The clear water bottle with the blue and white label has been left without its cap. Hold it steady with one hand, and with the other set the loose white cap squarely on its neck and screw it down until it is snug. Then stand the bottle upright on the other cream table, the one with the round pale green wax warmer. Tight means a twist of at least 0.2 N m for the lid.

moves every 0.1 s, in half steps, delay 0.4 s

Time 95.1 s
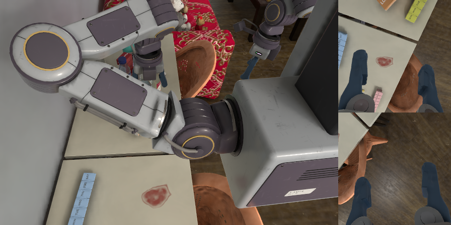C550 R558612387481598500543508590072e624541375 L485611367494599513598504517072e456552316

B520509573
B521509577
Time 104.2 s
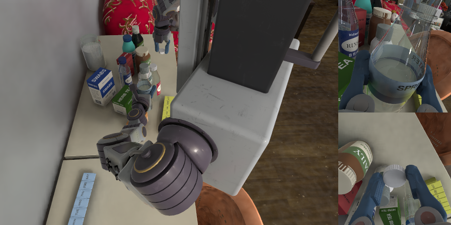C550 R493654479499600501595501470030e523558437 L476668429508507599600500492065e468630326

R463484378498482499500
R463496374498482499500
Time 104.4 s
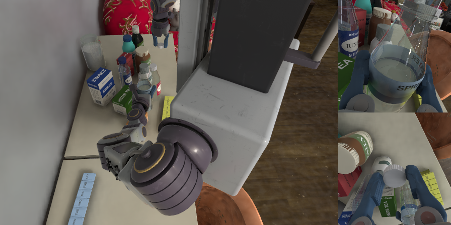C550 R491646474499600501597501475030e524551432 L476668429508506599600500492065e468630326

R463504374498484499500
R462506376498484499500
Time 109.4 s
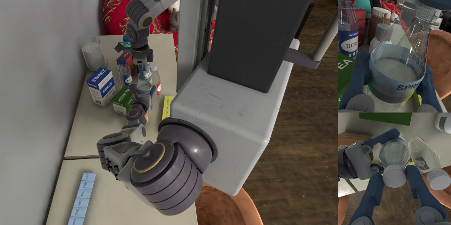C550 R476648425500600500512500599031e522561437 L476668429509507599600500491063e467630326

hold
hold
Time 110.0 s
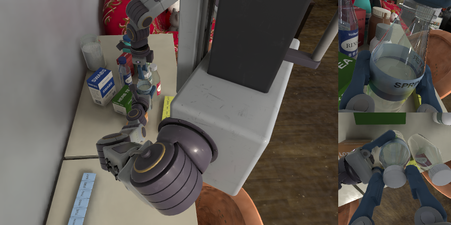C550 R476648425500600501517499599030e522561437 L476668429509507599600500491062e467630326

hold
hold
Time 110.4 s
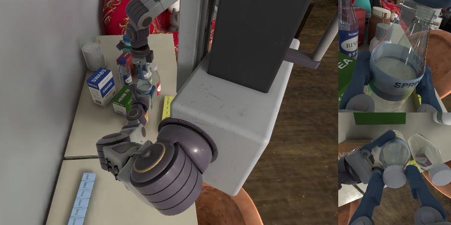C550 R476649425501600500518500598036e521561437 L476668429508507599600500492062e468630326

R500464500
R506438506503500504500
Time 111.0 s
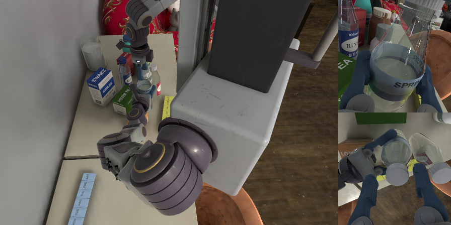C550 R476645425500600500518500598050e523558437 L476668429508507599600500492062e468630326

R564476563531500528500 L500458500
R565482566531500528500 L500422500
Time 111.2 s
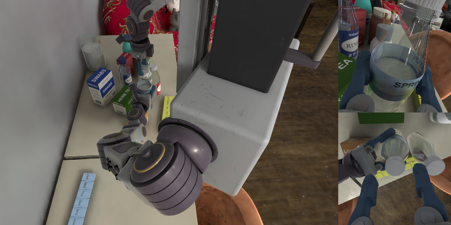C550 R477638426498600502518498598050e529554438 L476668429508507599600500492062e468630326

R563484565531500528500 L497390501500500500500
R558486561529500527500 L496384482
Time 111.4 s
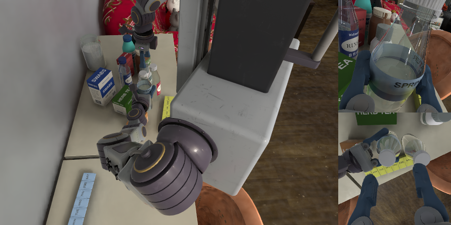C550 R481633430491599508518493598050e537553440 L476668429508507599600500492062e467629326

R552488551524500522500 L491398448
R538492536518500517500 L486432411
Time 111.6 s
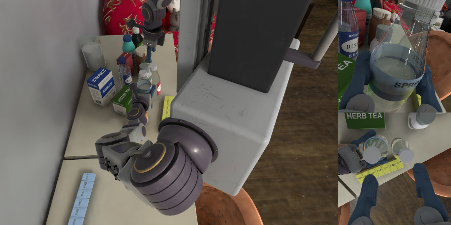C550 R487631435484597517519486597050e546554443 L476665429508507599600500492062e463626325

L481468383
R507498508 L478494371
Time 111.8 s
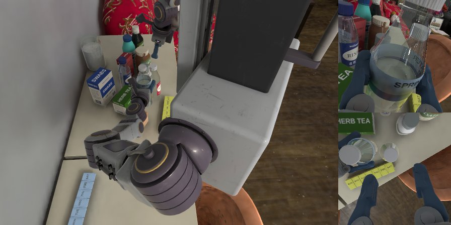C550 R492630441476594526521479596050e555557445 L476656429508508599600500492062e456620324

R503500504 L476508367
L477512365
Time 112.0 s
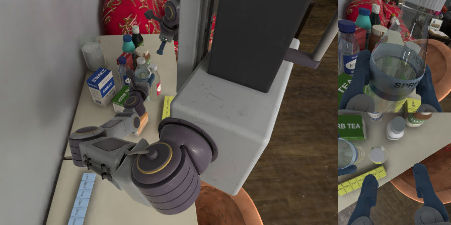C550 R496628445470590532522474594050e563561446 L475648424507508599600500493062e449615318

L477514365
L477512365
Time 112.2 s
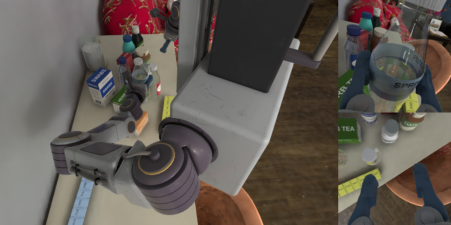C550 R498628446467588534523472593050e564562446 L473645414508508599600500492062e444613309

L477514365
L478514363e508484379
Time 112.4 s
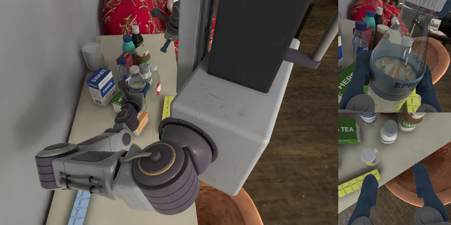C550 R498628447467588535523472593050e565562446 L471646402508508599600500492062e441612300

L478514363
L478518363
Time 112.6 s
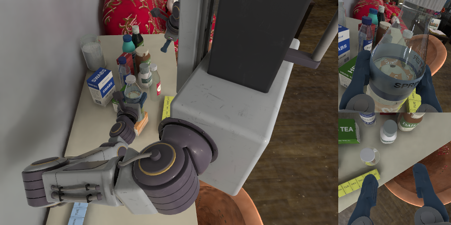C550 R498628447467588535523472593050e565562446 L469648391508508599600500492062e440611291

L477524365
L479542378
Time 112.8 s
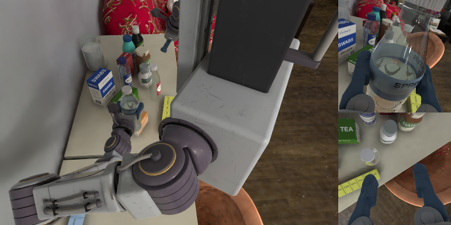C550 R498628447467588535523472593050e565562446 L467649379508508599600500492062e440609281

L484566398
L489574426
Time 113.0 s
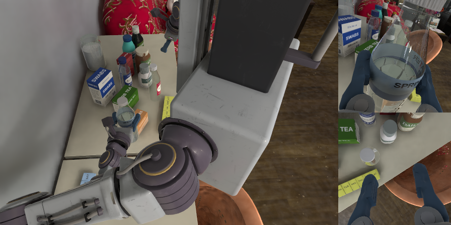C550 R498628447467588535523472593050e565562446 L465650368508508599600500492062e441607271

L494560456
L496538478
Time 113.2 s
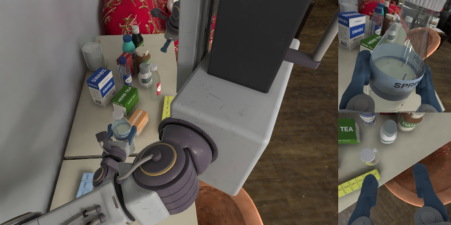C550 R498628447467588535523472593050e564562446 L463652356508507599600500492062e444606263

hold
hold
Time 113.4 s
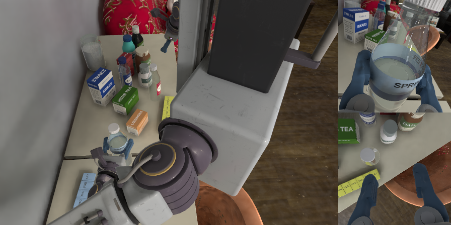C550 R498628447467588535523472593050e564562446 L461658348508507599600500492062e446608260

hold
hold
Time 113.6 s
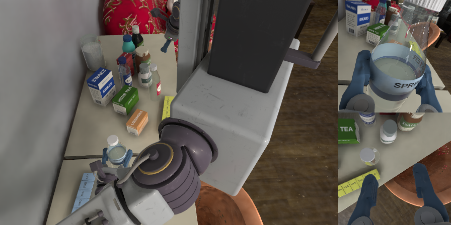C550 R498628447467588535523472593050e564562446 L461663344508507599600500492062e447610260

L500508500
L500516500
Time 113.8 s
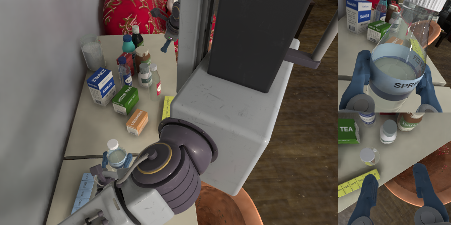C550 R498628447467588535523472593050e564562446 L461664344508507599600500492062e447611260

L500522500
L500522500
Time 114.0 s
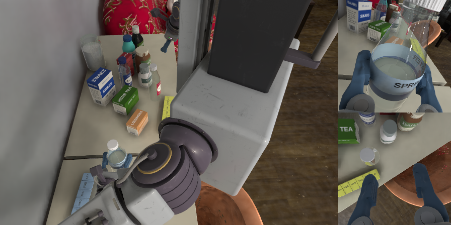C550 R498628447467588535523472593050e564562446 L461664344508507599600500492062e447611260

L500514500
hold
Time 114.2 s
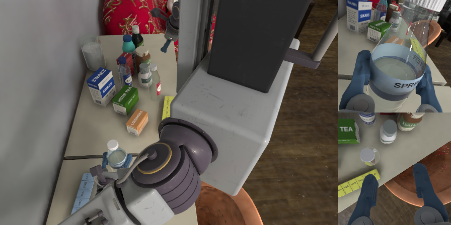C550 R498628447467588535523472593050e564562446 L461665344508507599600500492062e447612261

hold
hold
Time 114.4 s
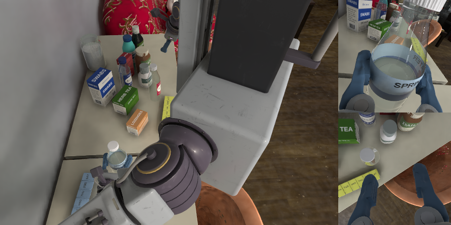C550 R498628447467588535523472593050e564562446 L461667344508507599600500492062e447613262

L501504498500500500510
hold
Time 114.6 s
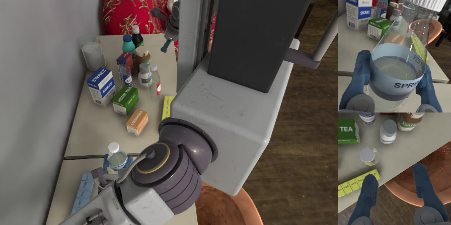C550 R498628447467588535523472593050e564562446 L461668344508507599600500492062e447614262

hold
hold
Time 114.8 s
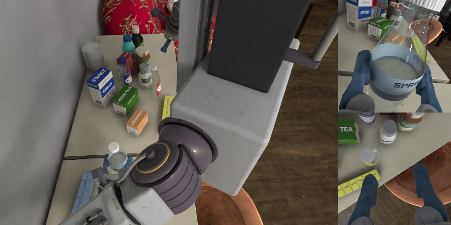C550 R498628447467588535523472593050e564562446 L461668344508507599600500492062e447614262

hold
hold
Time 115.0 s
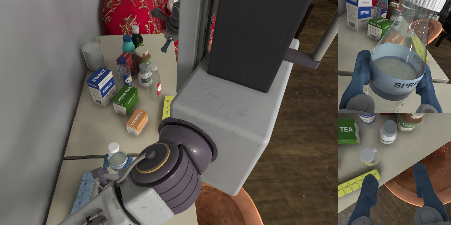C550 R498628447467588535523472593050e564562446 L461668344508507599600500492063e448614262

L499498488
L498498470
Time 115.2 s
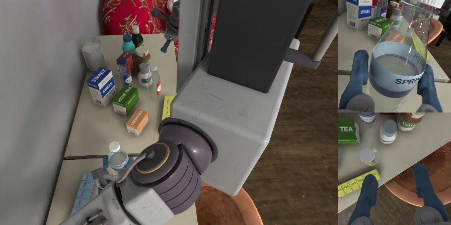C550 R498628447467588535523472593050e564562446 L461669344508507599600500492072e448614262

L494492443495500502500
L492486421486500501500
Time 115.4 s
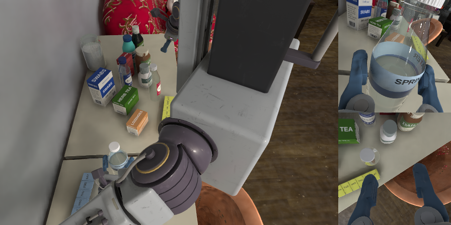C550 R498628447467588535523472593050e564562446 L461669344508507599600500492072e448614262

L491476416474500502500
L493470424465500502500
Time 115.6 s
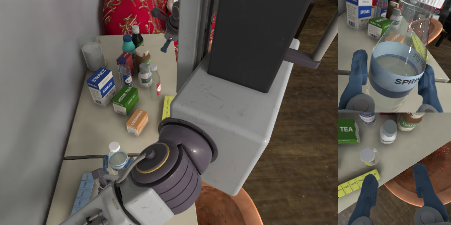C550 R498628447467588535523472593050e564562446 L461669343508507599600500492072e448614261

L496466439462500503500
L500470453465500502500e596432397
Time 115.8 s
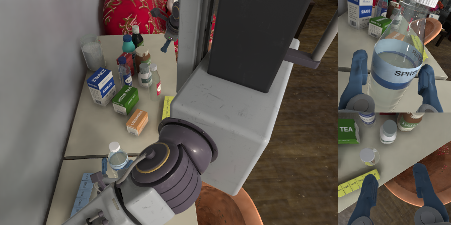C550 R498628447467588535523472593050e564562446 L460668338508509599600500492072e449610257

L504476471475500500500e602470411
Le575496445
